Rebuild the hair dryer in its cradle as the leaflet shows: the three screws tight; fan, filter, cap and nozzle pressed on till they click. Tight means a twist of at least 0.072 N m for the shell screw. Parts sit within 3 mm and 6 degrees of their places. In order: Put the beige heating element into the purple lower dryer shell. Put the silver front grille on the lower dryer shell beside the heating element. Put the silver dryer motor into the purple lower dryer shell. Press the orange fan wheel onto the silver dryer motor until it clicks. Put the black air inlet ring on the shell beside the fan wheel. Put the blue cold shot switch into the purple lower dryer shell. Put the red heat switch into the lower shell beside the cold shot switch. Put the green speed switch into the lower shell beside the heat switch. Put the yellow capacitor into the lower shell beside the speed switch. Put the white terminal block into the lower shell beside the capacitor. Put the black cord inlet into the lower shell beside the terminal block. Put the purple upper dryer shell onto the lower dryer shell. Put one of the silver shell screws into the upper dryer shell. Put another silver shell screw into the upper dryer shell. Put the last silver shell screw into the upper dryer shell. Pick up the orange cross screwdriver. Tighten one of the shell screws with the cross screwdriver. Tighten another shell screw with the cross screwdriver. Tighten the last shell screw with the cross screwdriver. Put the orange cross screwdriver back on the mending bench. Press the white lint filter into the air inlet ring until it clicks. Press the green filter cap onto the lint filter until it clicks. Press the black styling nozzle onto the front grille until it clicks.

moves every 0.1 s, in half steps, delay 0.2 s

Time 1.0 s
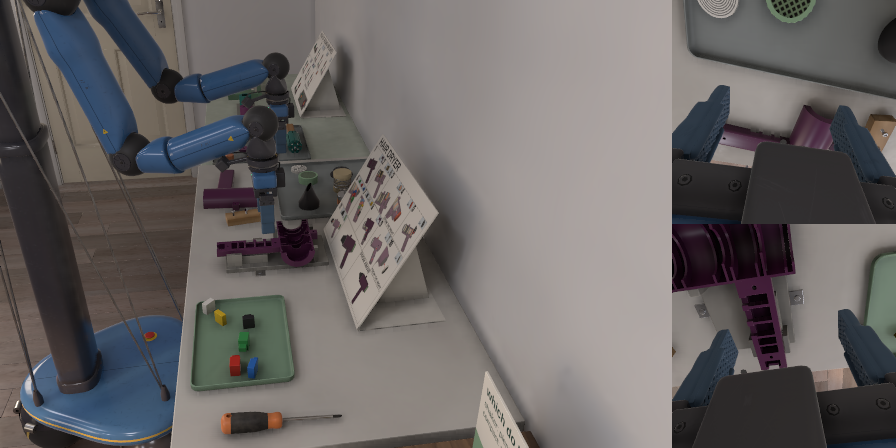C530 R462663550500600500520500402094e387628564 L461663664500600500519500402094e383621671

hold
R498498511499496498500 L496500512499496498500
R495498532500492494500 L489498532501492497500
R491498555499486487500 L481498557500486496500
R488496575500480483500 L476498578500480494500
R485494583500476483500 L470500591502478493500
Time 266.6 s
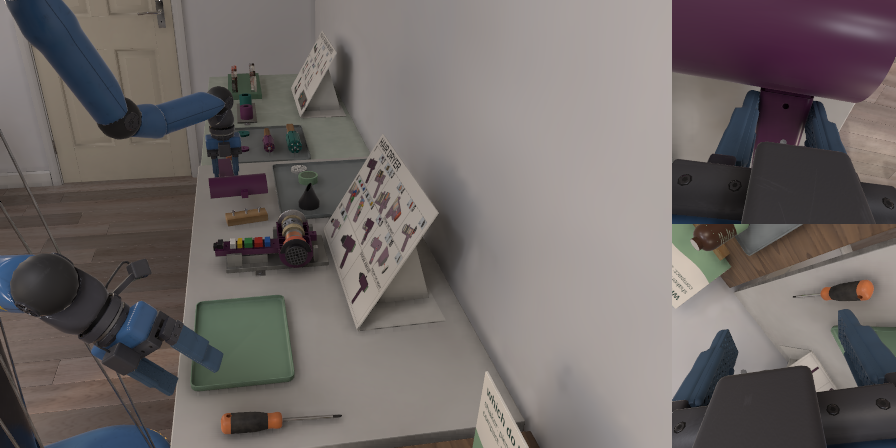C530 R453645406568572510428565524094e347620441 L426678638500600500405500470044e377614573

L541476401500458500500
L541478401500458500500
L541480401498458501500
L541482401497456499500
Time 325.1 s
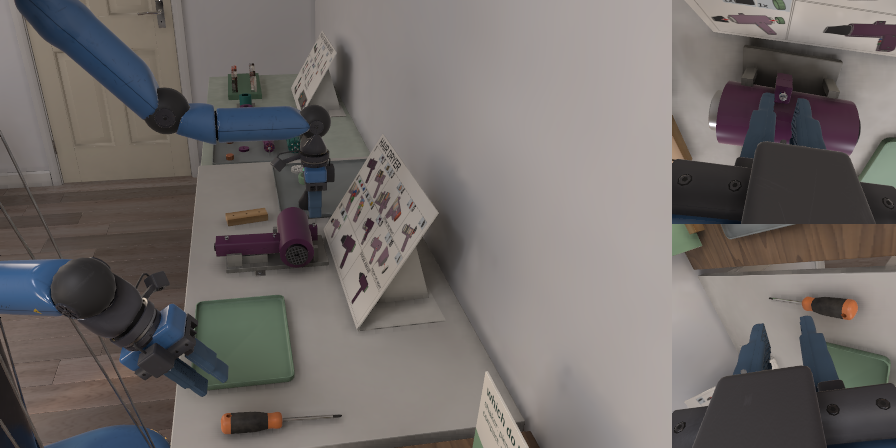C530 R461656413557581512422558478030e357620436 L490666572500600501512501401019e411601556

R548566542457422516500
R546564542459420516500
R545562540463420514500
R545558539466422513500
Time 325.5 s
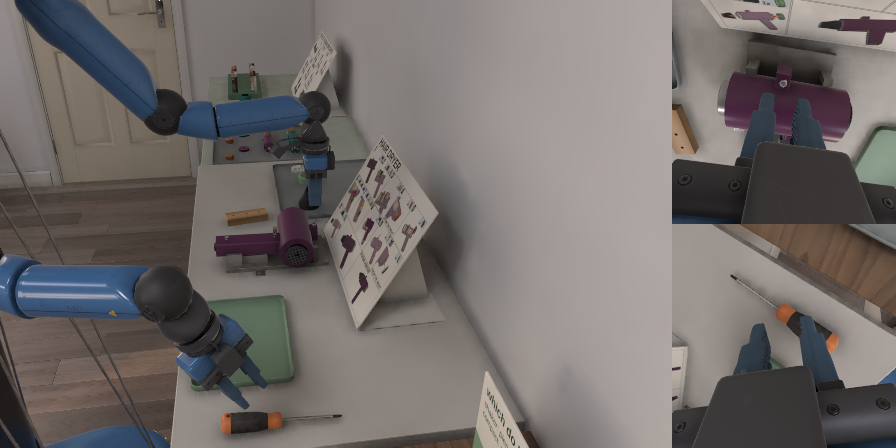C530 R472671423539591511447532421030e374617434 L490662572499600500512501401019e411601556

R541554535469426514500
R534542528476440511500
R522530519484456508500
R510516509491476504500
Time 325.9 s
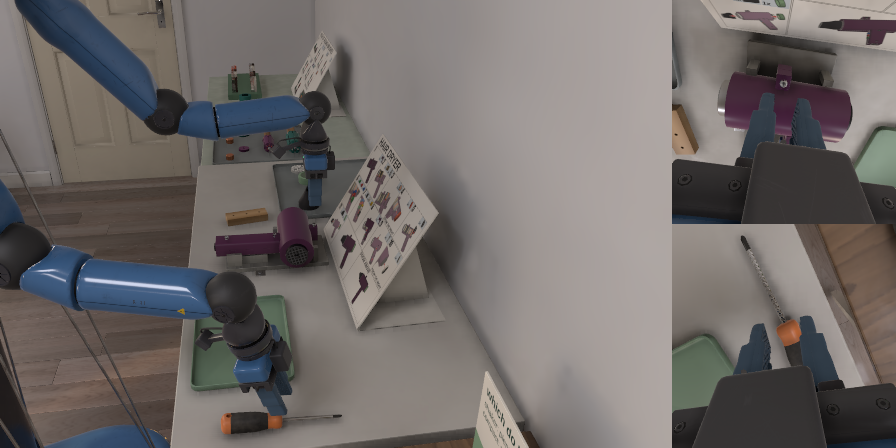C530 R482684431524597505499506400030e391611435 L490662572499600500512501401019e411601556

R503504503498492501500
hold
R497498499500500500500
R497500499
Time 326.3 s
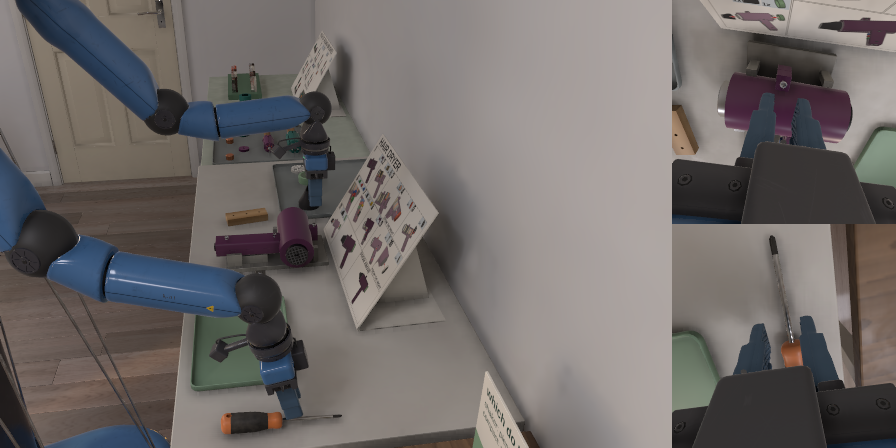C530 R485687433521598503514500401030e395609435 L490662572499600500512500401019e412601557

R499514498
R498532494500498500500
R498534494
R499528496
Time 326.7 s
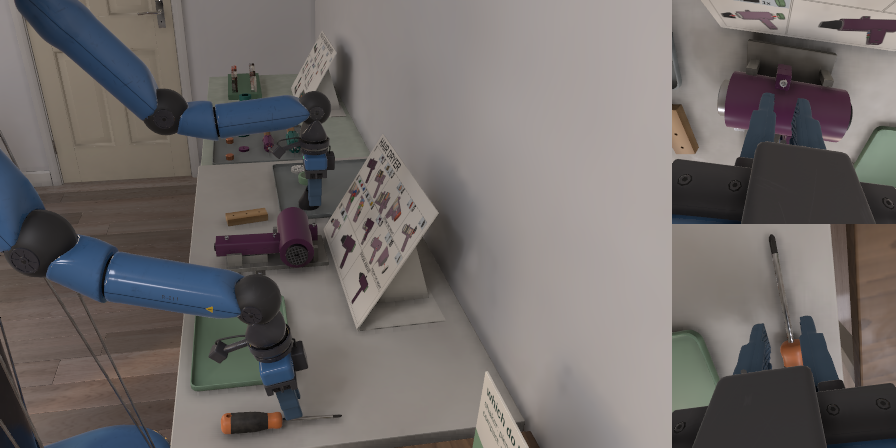C530 R484689432521598503515500401030e396608435 L490662572499600500512500401019e412601557

R499516498 L500498500
hold
hold
R499498503500500500470 L498500501500500500531
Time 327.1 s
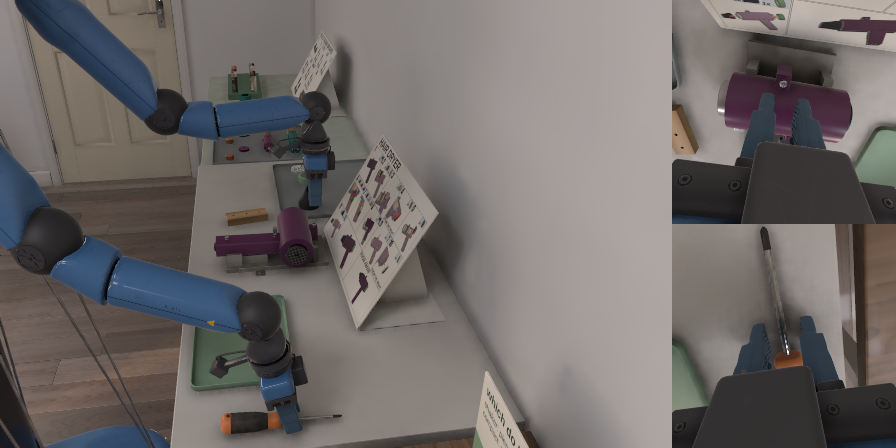C530 R484695432521598503515500401030e398607435 L490662572499600500512500401019e412601557

hold
R500500500 L500500500
hold
hold
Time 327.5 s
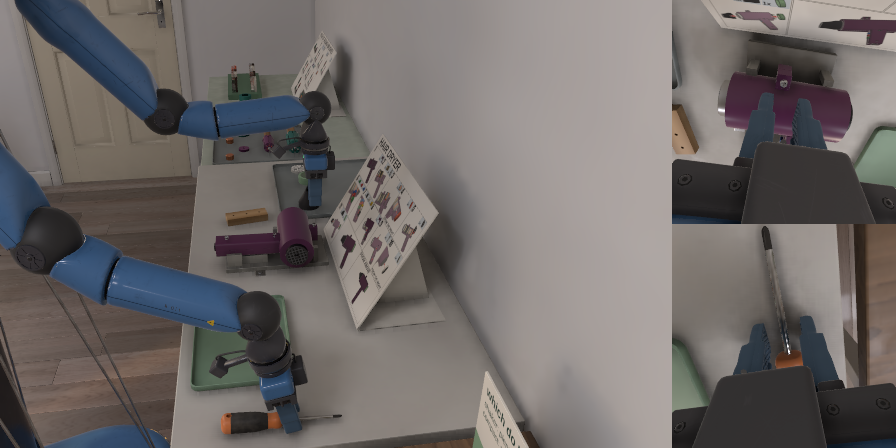C530 R484694432521598503515500401020e398607435 L490662572499600500512500401035e412601557

hold
hold
R500484500
R501462502
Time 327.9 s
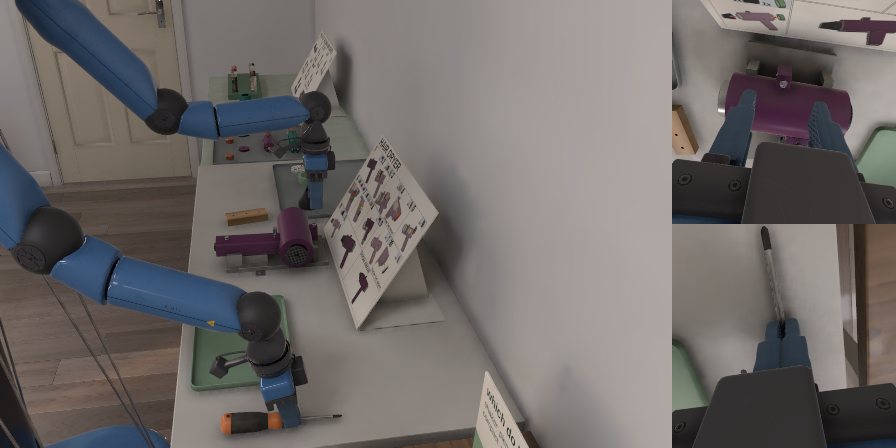C530 R484694432521598503515500401005e398607435 L490662572499600500512500401050e412601557

R504448522506510493500
R510440548516520485500
R515442573524530480500
R520446591532536477500
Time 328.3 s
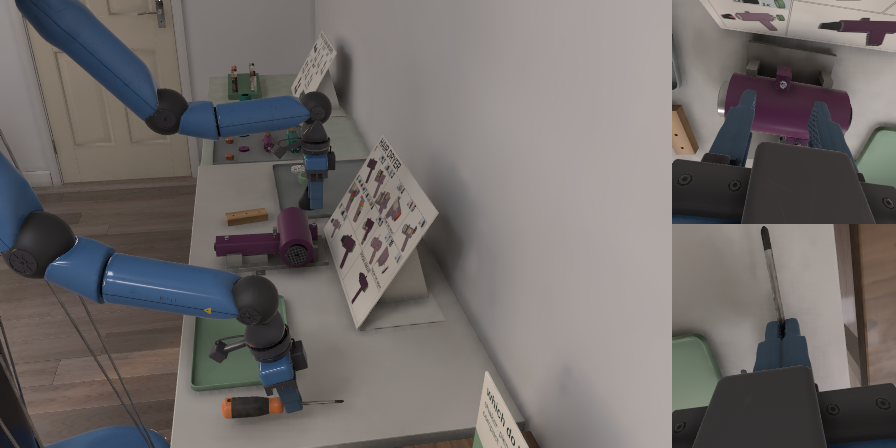C530 R485684437526596507508505400005e392611436 L490662572499600500512501401050e412601557

R521450599538538477500 L488496492496504495500
R522450601543538477500 L472490477489510487500
R519450600546538480500 L453482460481516477500
R519448600549538483500 L439474446471522470500
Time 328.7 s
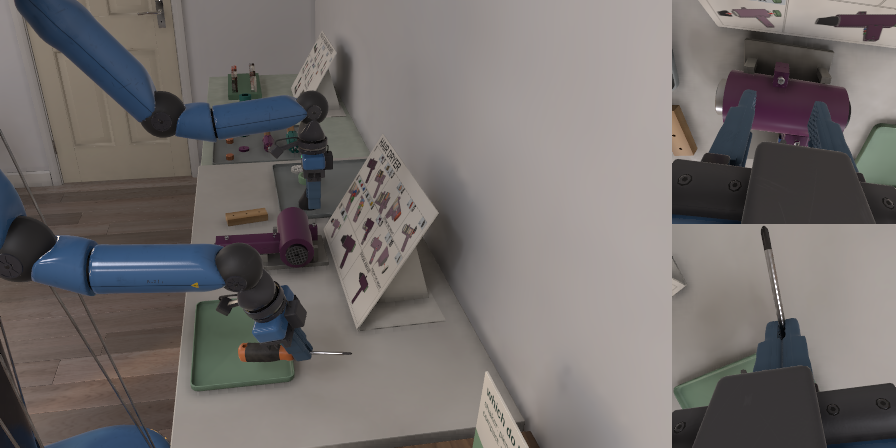C530 R490673458546586522483532407005e383615440 L487661569504600496509496400050e406605556

R517448601553536488500 L438466434466526462500
R517446601555532492500 L445462429465526453500
R519446600557530493500 L458458428464524450500
R519448600561530496500 L469456430465524447500
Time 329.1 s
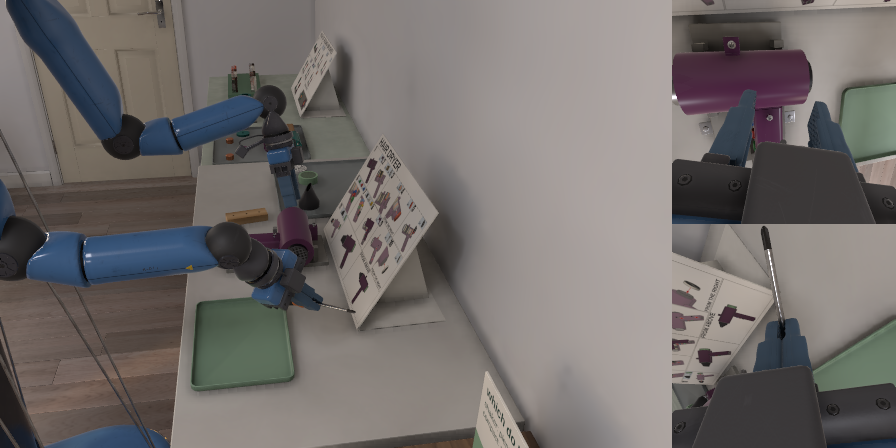C530 R494662480561570537465566434005e379616443 L475654556528592472486474404050e382616553

R517452594559526499500 L481454432467522446500
R517454588558522501500 L489452433467518446500
R515460572548518503500 L506452431466514445500
R509470550536512503500 L527452432468510444500
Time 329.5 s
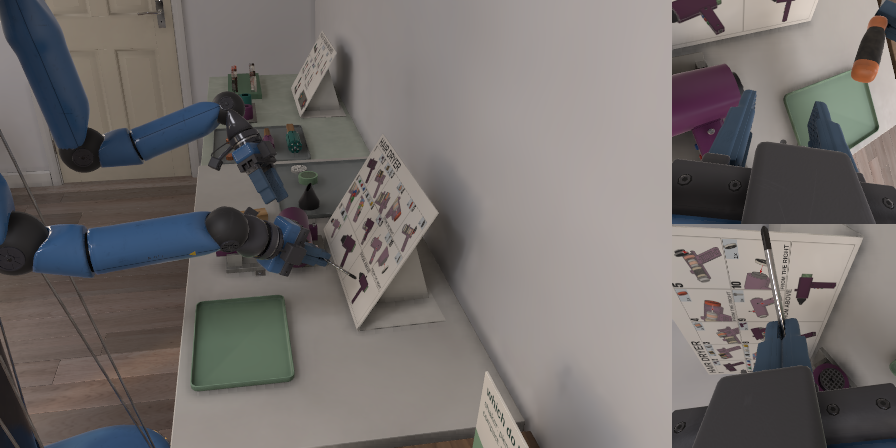C530 R497651501571549550456587477005e380615447 L470645541553565445459463417050e364620548

R504484528520506501500 L542466437476504455500
L548486445485502472500
L545500455492500486500
L538508464
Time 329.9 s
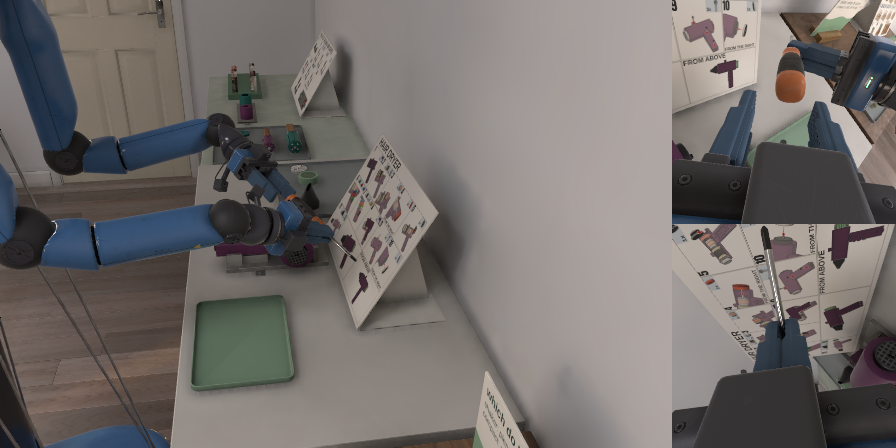C530 R499647508573542554454588495005e381615449 L477638527566534433443465426050e361620547

L533512468499500498500
L531514469
L529514470
L529514470
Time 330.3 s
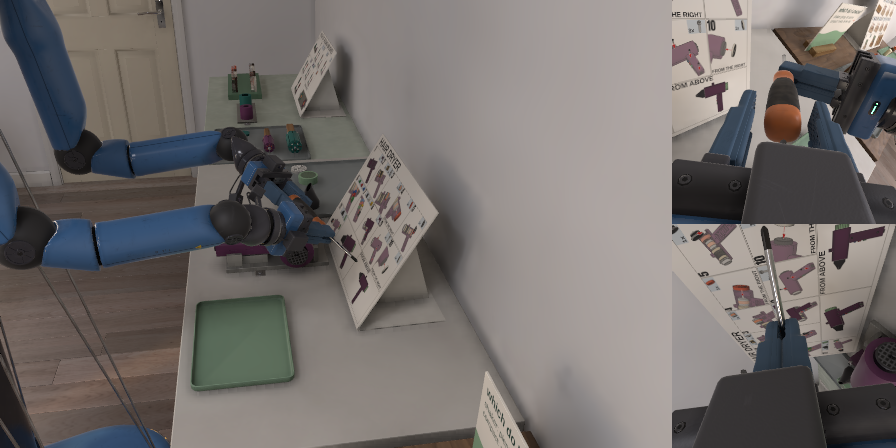C530 R499647508573542554454588495005e381615449 L485640520567532433442466426050e367620547

R500498500 L528512472
L525510475
L515508483
hold
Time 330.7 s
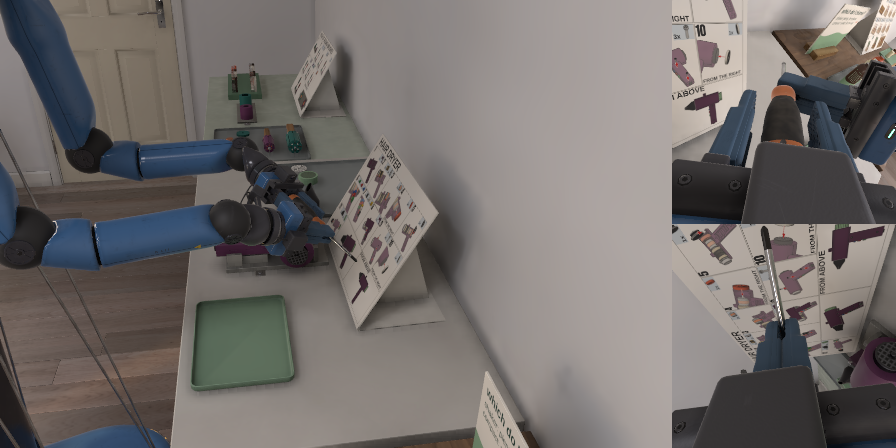C530 R499647508573542554454588495005e381615449 L492643514567532433442466426050e373619547

hold
hold
L500498500
L500498500500500500460
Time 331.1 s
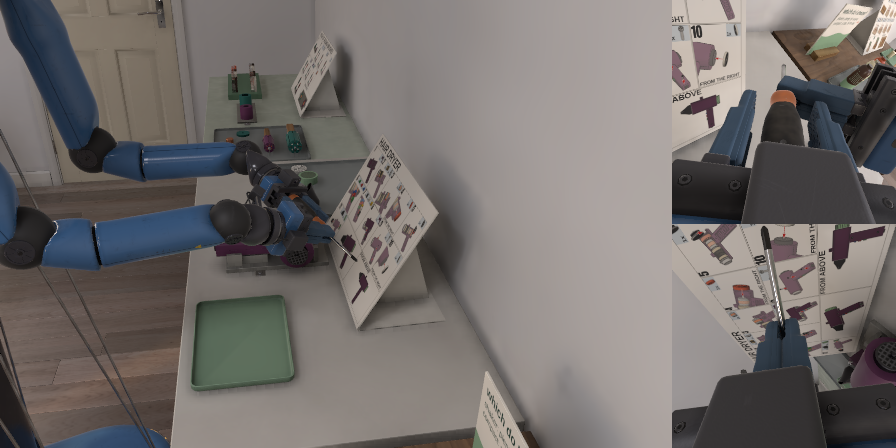C530 R499647508573542554454588495005e381615449 L492644513567532433442466426050e373619547

L500500500500500500460
L500500500500500500460
L500500500500500500460
L500498500500500500467
hold
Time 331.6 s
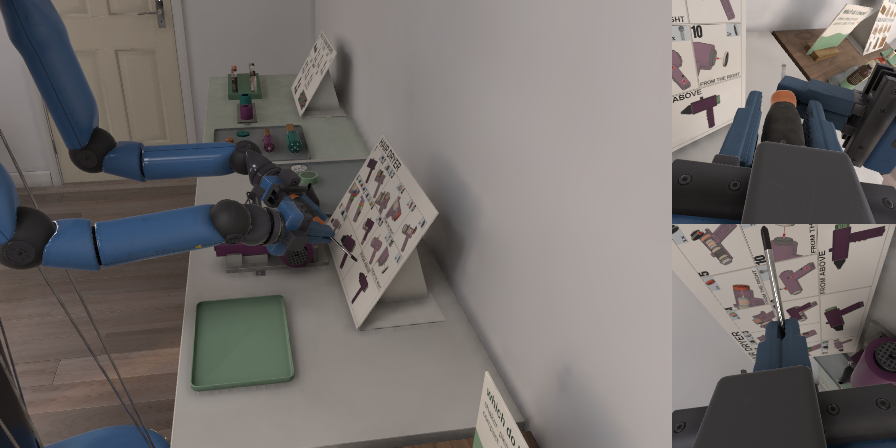C530 R499647508573542554454588495005e381615449 L492644513567532433442466426031e373619547

hold
hold
hold
hold
R498500501500500500525
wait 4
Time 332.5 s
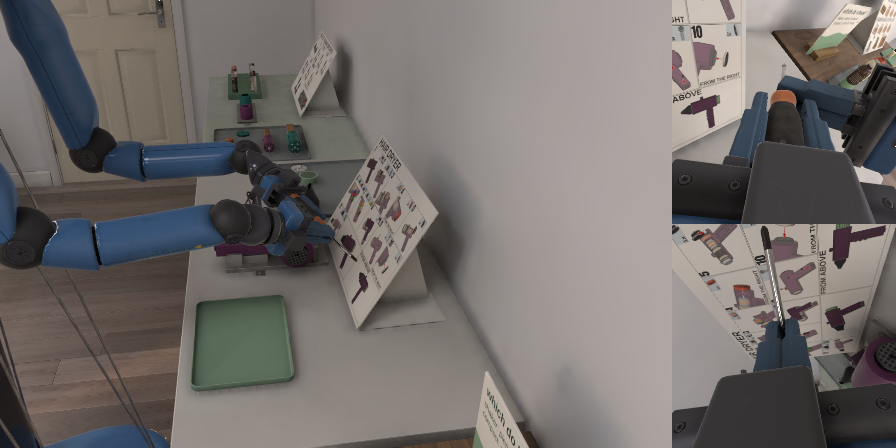C530 R499647508573541554454588495005e381615449 L492644513567532433442466426030e373619547

hold
R497496497
R485490489
R473484480
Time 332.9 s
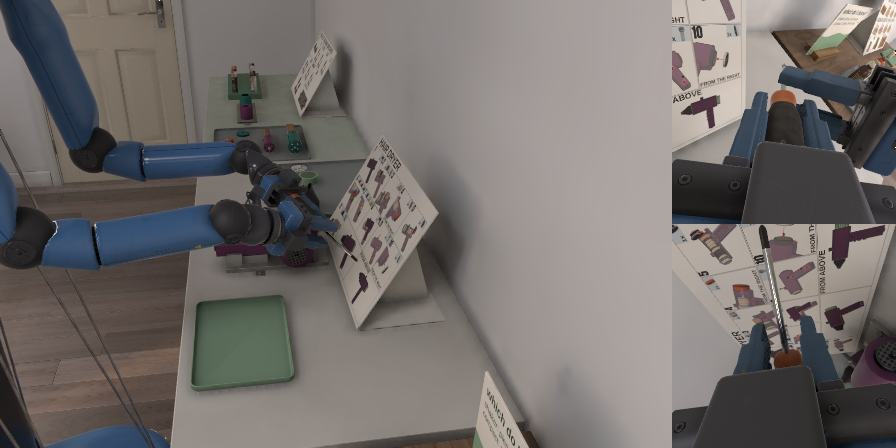C530 R499647508573542554454588495030e381615449 L492644513567532433442466426030e374619547

R464478473
R461478472
R468482478
R480488486
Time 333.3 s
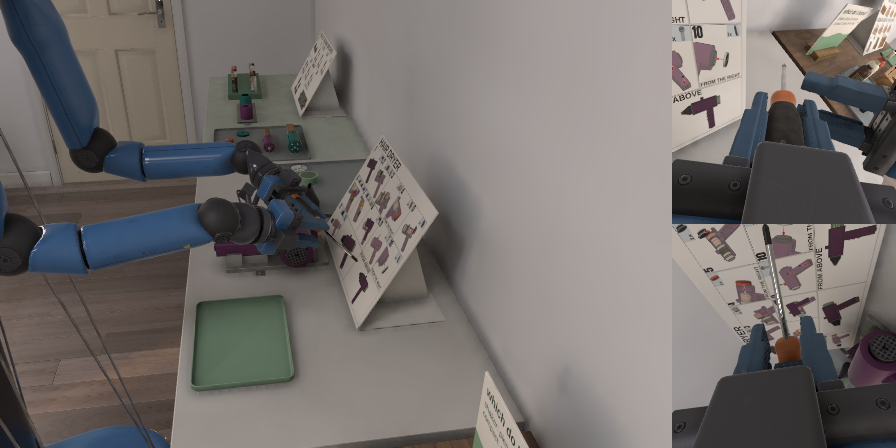C530 R492643503573542554453588495030e373618445 L492644513567532433442466426030e374619547

R491494493
hold
hold
hold
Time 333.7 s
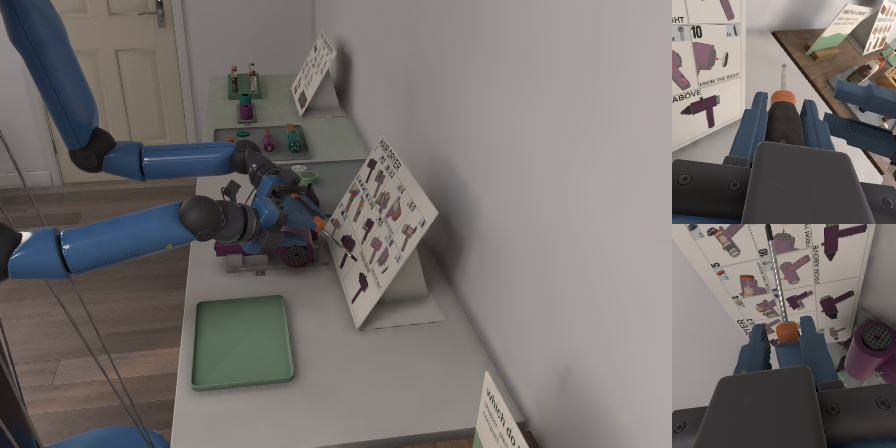C530 R488641500573542554454588495030e369618444 L492643513567532433442466426030e373619547

hold
hold
R500498500
hold
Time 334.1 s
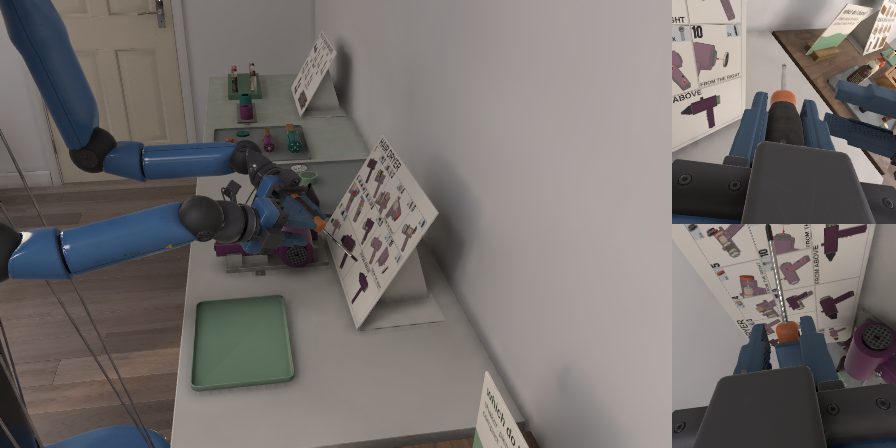C530 R489641501573542554454588495030e370618444 L492644513567532433442466426030e373619547

hold
R500498500500500500470 L498500511489496517500
L497500525480490538500
L498498539475484557500
R497502503497498499500 L499500548472476571500
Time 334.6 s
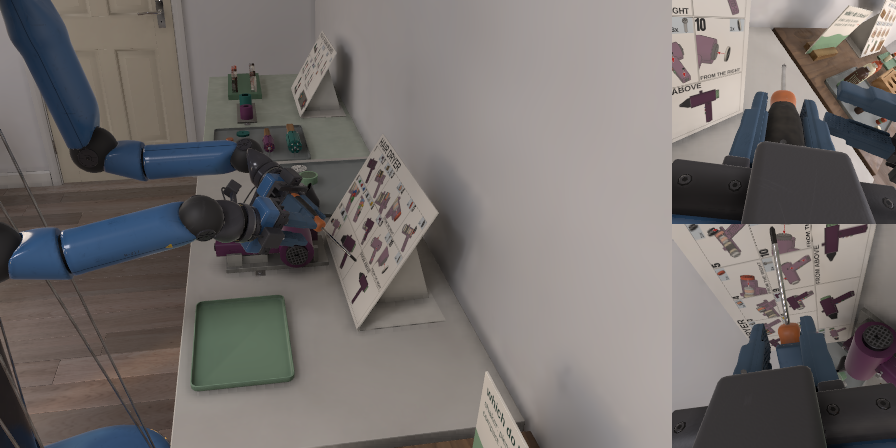C530 R489641501573542554454588495030e370618444 L492644515565536433450453427030e374618548

R489508517487488494500 L499500552472468577500
R478514532474474488500 L499500552473462581500
R466522552459458482500 L499500552476456578500
R457530566449446474500 L499500552480450576500
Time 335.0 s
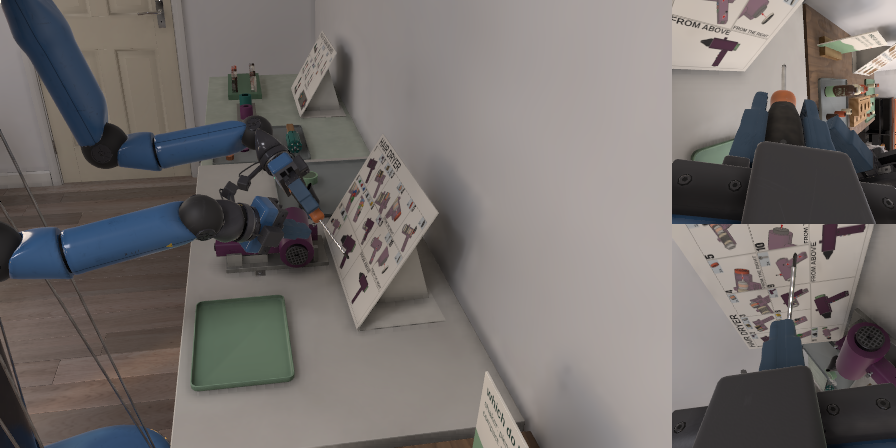C530 R486642504570544557459589482000e370618445 L492644526554556437504423436030e381617550

R453532572447440469500 L499500552483444573500
R451532572448436466500 L497498553486440570500
R451532574452432465500 L496498551489434566500
R451534572454430464500 L498498550491430561500
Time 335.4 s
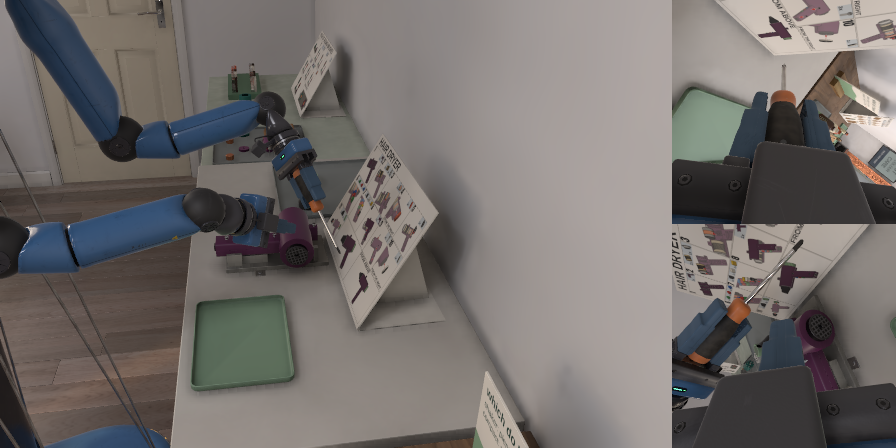C530 R476650519554554565497578438000e372617448 L491644538541575448567436462030e390614553

R450534571458428463500 L500500549494426558500
R449532573463426460500 L498498550496422555500
R451530572469426458500 L497498548500420549500
R450532571472424459500 L497496548503418546500
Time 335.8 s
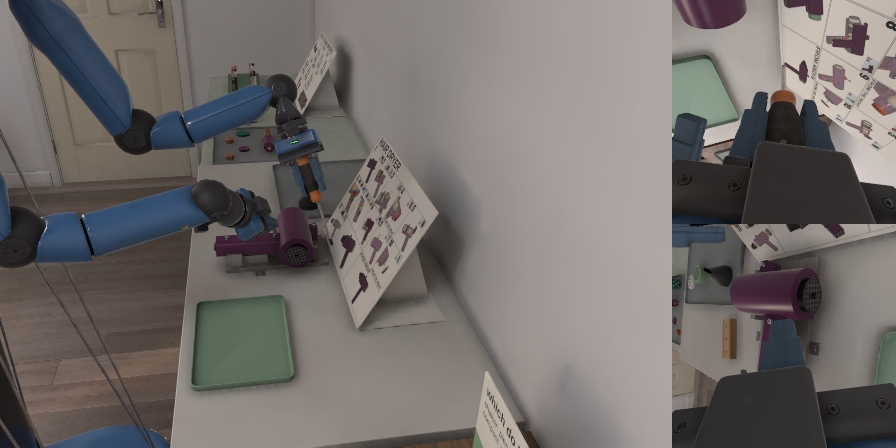C530 R465657536534563570554548431000e377615453 L491644549529588464596474513030e397610555

R449530569475422458500 L496496546504416544500
R450530566480424458500 L496496546506414538500
R456538560486432465500 L497496548508412533500
R466542545491446471500 L497496548511412530500
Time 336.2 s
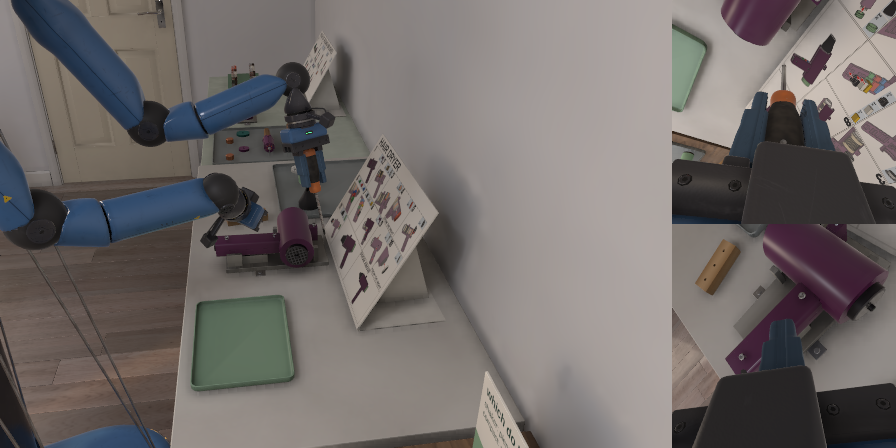C530 R454664551513569572594514470000e383611462 L490643560516597481573501569030e404606556

R481540524494470485500 L498496544513414527500
R494534507 L497496537515422522500
R499520498 L497506525511446513500
R499506496500500500500 L498516511507470506500
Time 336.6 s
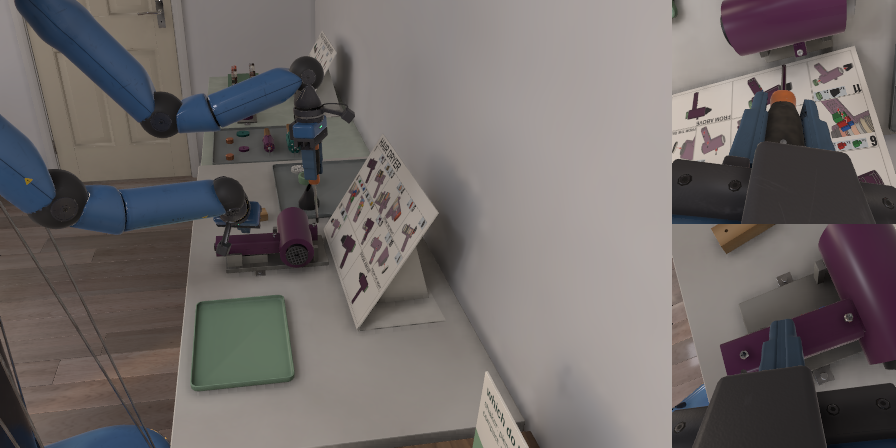C530 R450673558503571570600500495000e389607468 L489643570503600497516503599030e411601557

L498512505503486503500
R500498500
L498500501
hold
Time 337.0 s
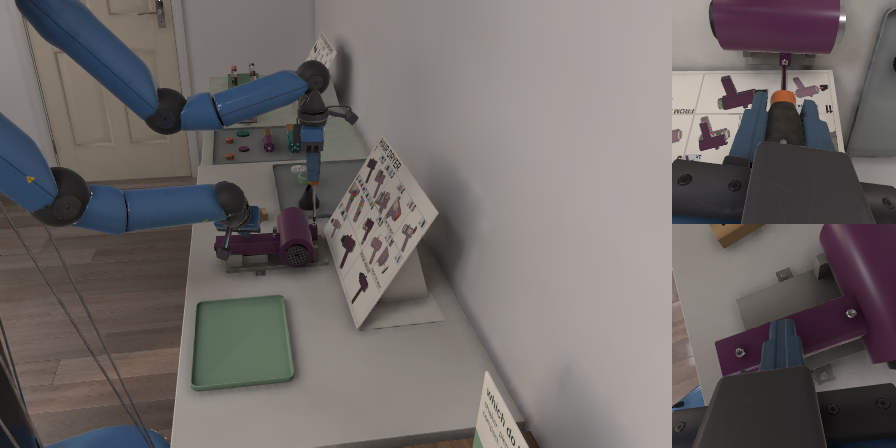C530 R450674557503571570600500495000e389607468 L489645572500600500502500600030e412601557

hold
hold
R500504500
R498512501
R499518503 L500498500
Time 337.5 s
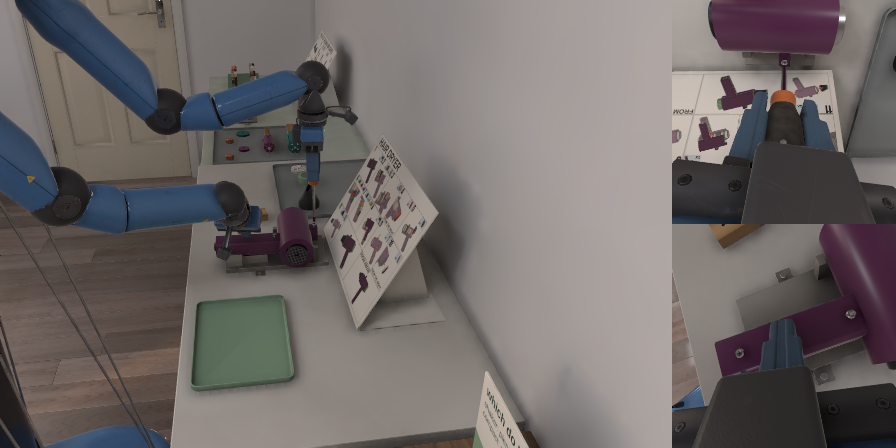C530 R450674557503571570600500495000e389606468 L489645572500600500502500600030e412601557

R498518501
R497520499
R497518499
R497516499
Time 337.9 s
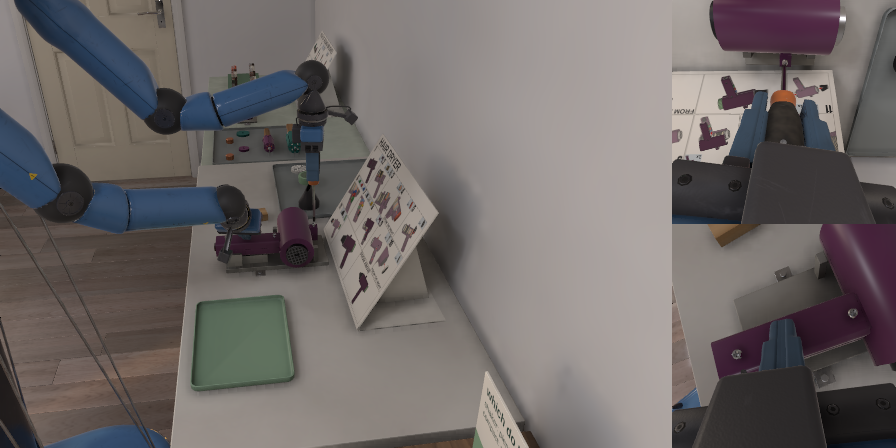C530 R450676558504570571600500495000e390605469 L489645571500600500502500600030e412600557

R497514499
hold
hold
hold
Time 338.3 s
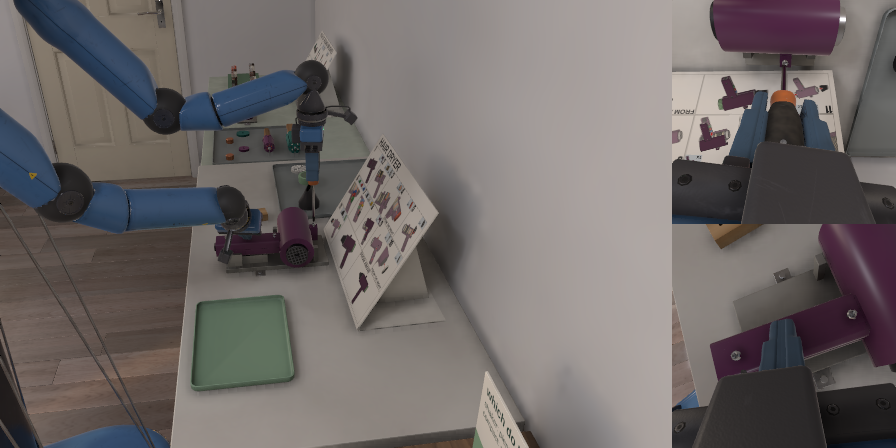C530 R450676558504570571600500495000e390605469 L489645572500600500502500600030e412601557

L500502500
R494512496 L499506503501500502500
L501510504
R497512497498500501500 L503510503498508501500
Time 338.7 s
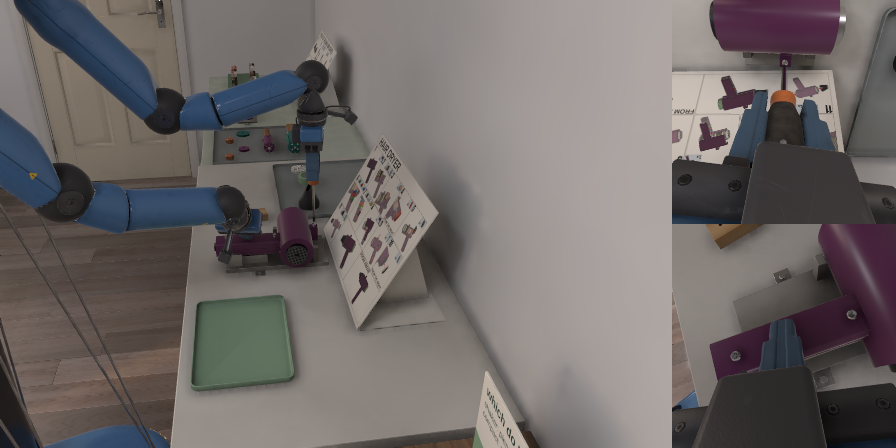C530 R450676558504570571600500495000e390606469 L489646572500600500502500600030e412601557

L501506502500548500500
L500502500500592500500
L500502500500612500500
L501502502500614500500
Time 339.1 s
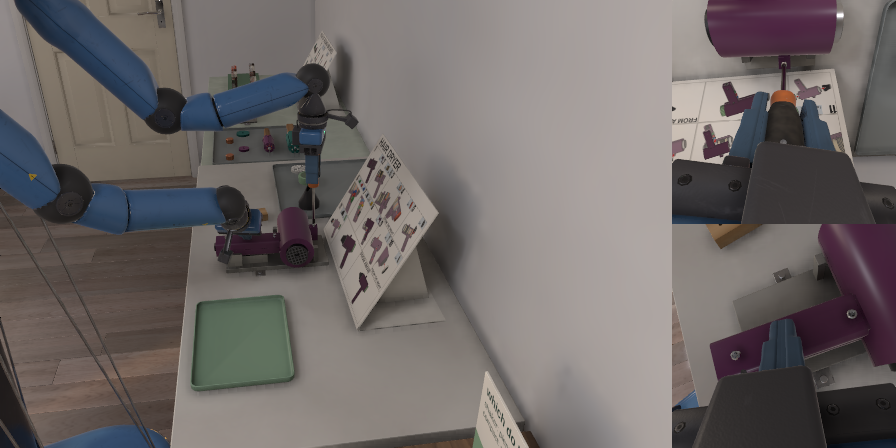C530 R450676558504570571600500495000e390606469 L489647572499600500527500596030e412601557

L501502502500614500500
L501502502500616500500
L501502502502616499500
L503502501502614499500
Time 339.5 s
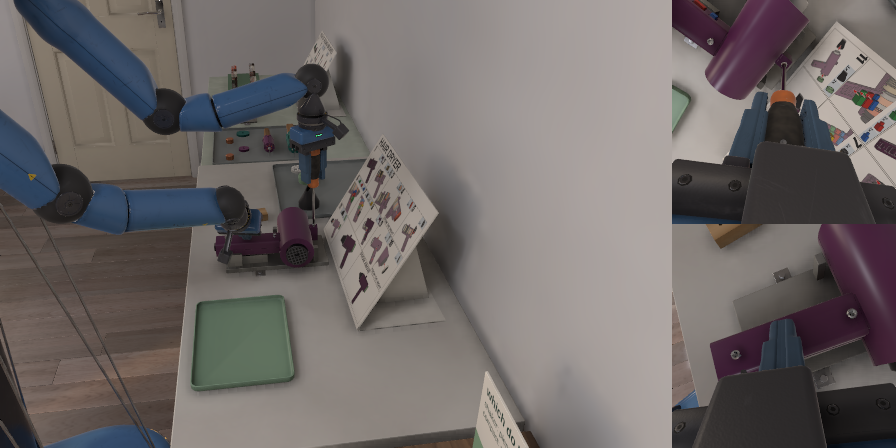C530 R450676558504570571600500495000e390606469 L489647572500600501591500541030e411601557

L503502501503616501500
L503504501502616499500
R497514499 L503504501500614500500
L503504501500616500500
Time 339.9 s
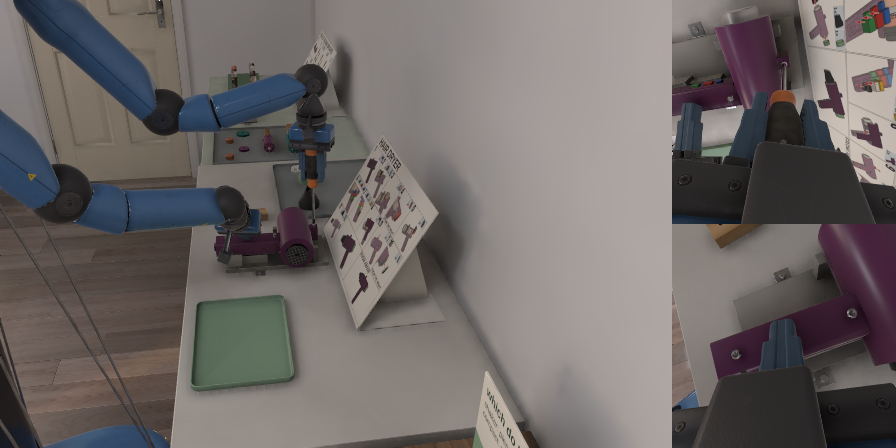C530 R450676558504570571600500495000e390606469 L489647572501600501590500456030e411601557

L503506501500616500500
L503506501500616500500
L503506501500616500500
L503506501499614498500
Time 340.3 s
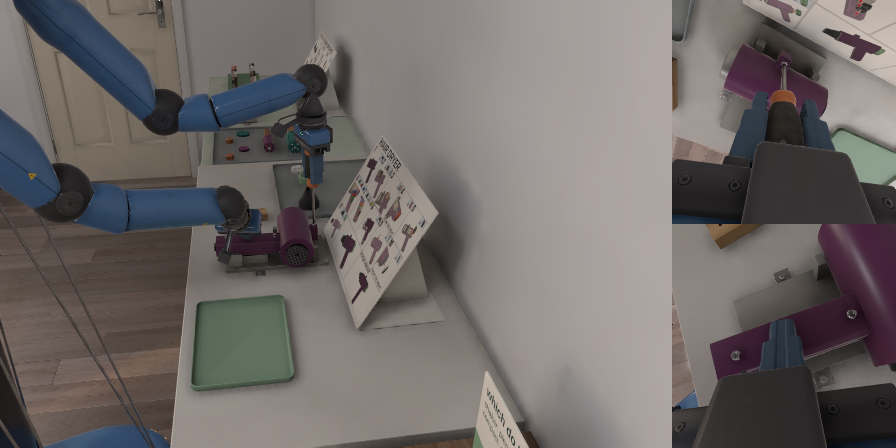C530 R450676558504570572600500495000e390605469 L489647572501600500523500403030e411601557

L503506501499616498500
L503506501499616498500
L502506499499616498500
L502506499500616500500
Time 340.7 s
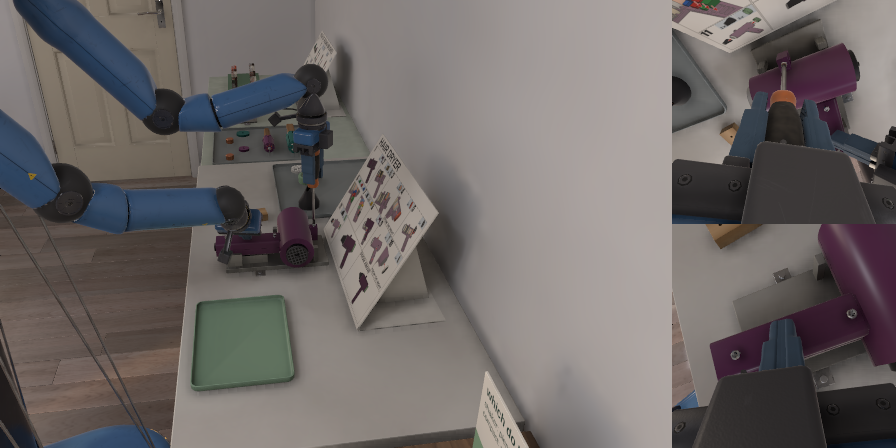C530 R450676558504570572600500495000e390605469 L489647572501600500439500420030e411601557

L502506499500616500500
L502506499500614500500
L502506499498614501500
L500506500498616501500
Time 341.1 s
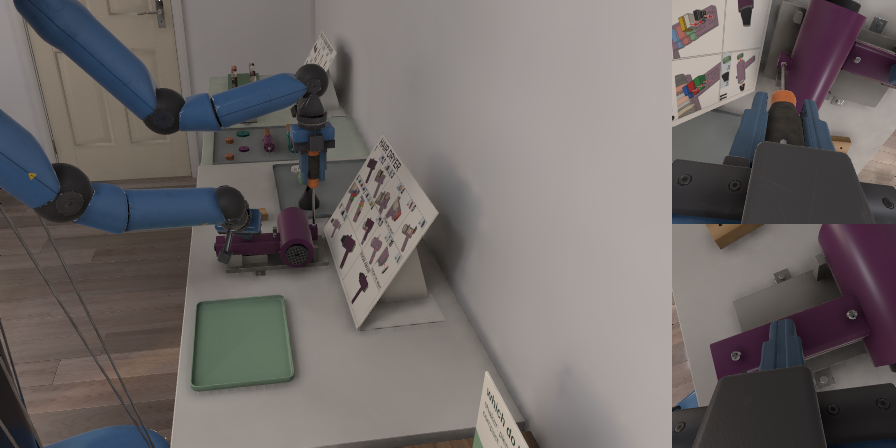C530 R450676558504570572600500495000e390605469 L489647572500600500400500496030e412601557

L500506500497616499500
L500506500498608501500
L500506500498566501500
L500506500498524501500
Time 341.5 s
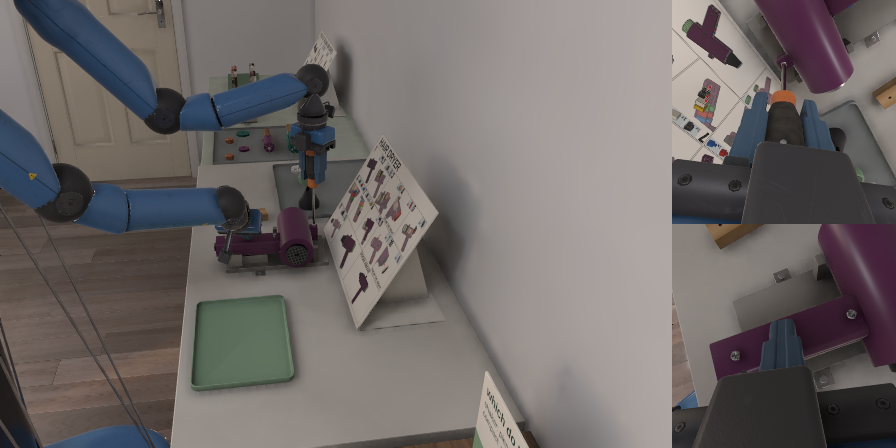C530 R450676558504570572600500495000e390605469 L489647572500600500433500574030e412601557

hold
hold
hold
hold
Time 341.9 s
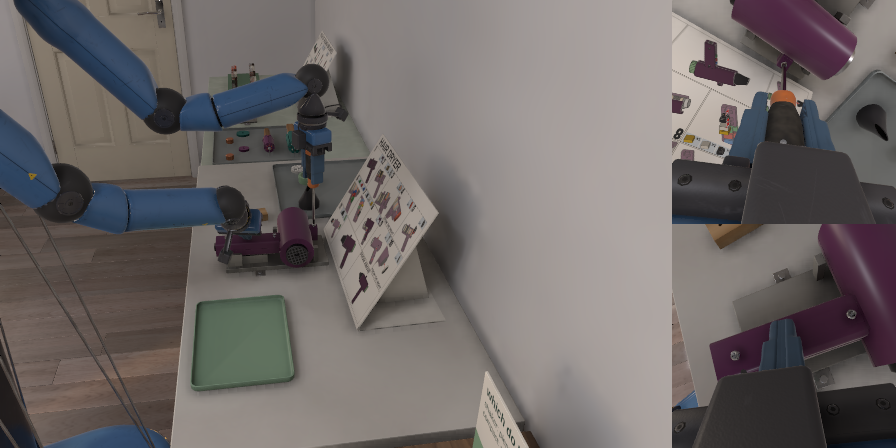C530 R450676558504570572600500495000e390605469 L489647572500600500449500586030e412601557

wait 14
L500496500500494500500
L500488500500482500500
L502488499499444503500
L504494499499404503500
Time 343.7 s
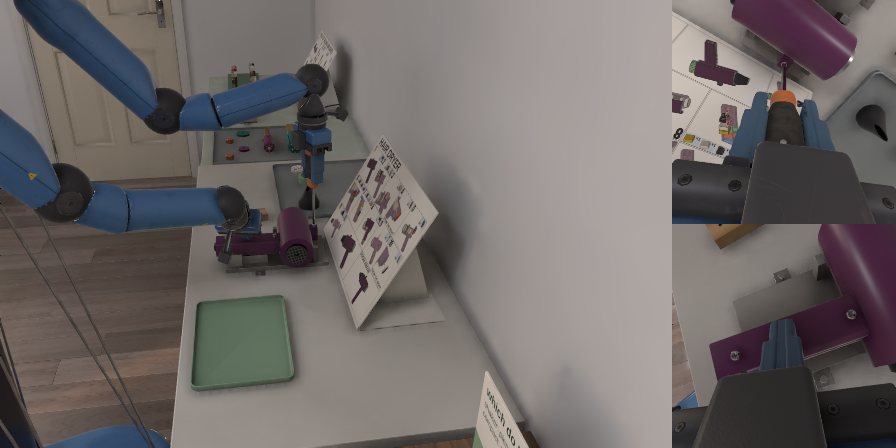C530 R450676558504570572600500495000e390606469 L489647572500600500446500584030e411601557

L502500499500388500500
L501500502500386500500
L501500502500384500500
L503500501501384502500
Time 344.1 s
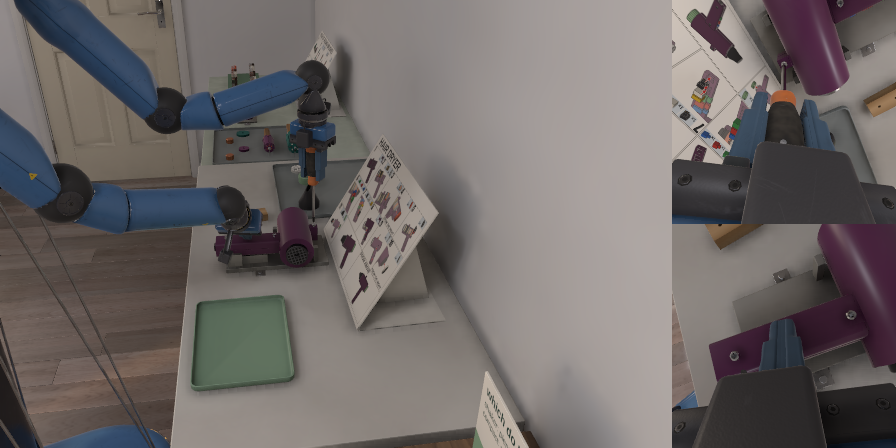C530 R450676558504570572600500495000e390606469 L489645571500600499404500529030e412601557

L502500499499384503500
L503500501498384501500
L503502501500384500500
L503500501500386500500
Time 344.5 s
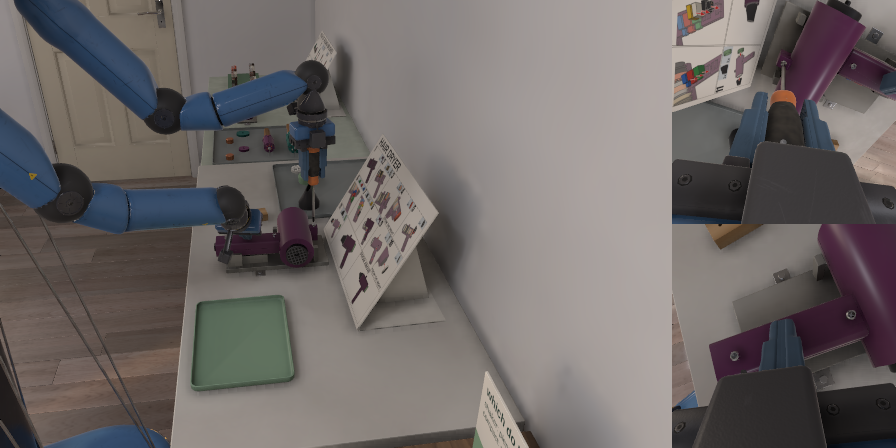C530 R450676558504570572600500495000e390606469 L489645572500600499417499444030e412601557

L503500501500384500500
L501500502500384500500
L501500502498384501500
L503500501498384501500
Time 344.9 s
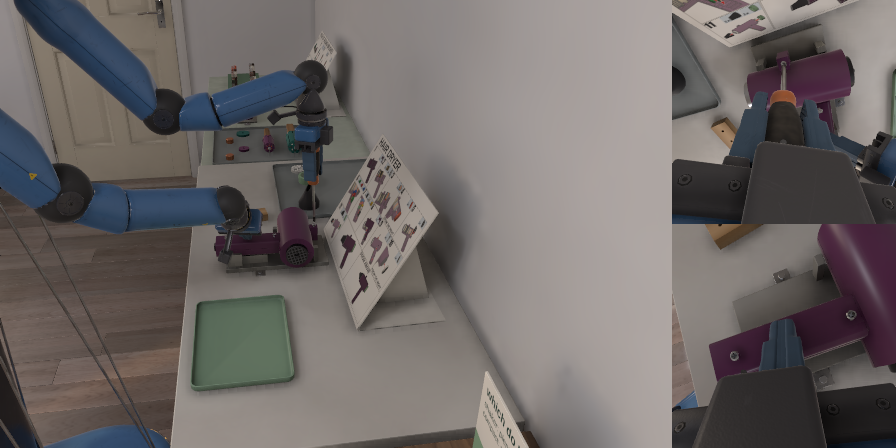C530 R450676558504570572600500495000e390606469 L489645572501600500490500400030e411601557

L503502501498384501500
L501502502500386500500
L501500502501386502500
L500500500498384501500
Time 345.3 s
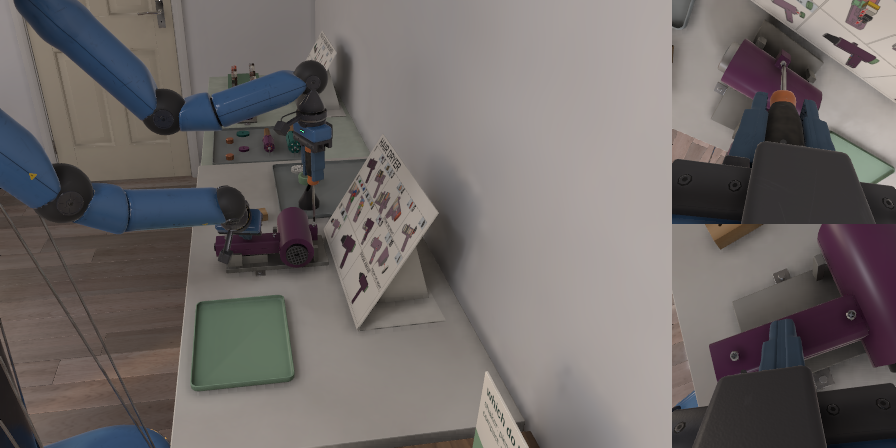C530 R450676558504570572600500495000e390606469 L489645572501600500570499429030e411601557

L500500500500384500500
L501500502500384500500
L503502501500384500500
L501506502498392501500
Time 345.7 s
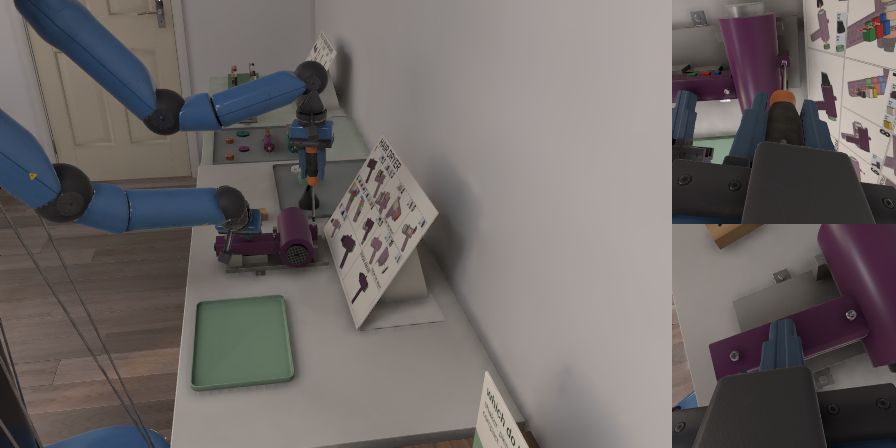C530 R450676558504570572600500495000e390606469 L489645572500600501600500509030e412601557

L500510500500434500500
L500510500500484500500
L502508499500546500500
L503504501500594500500
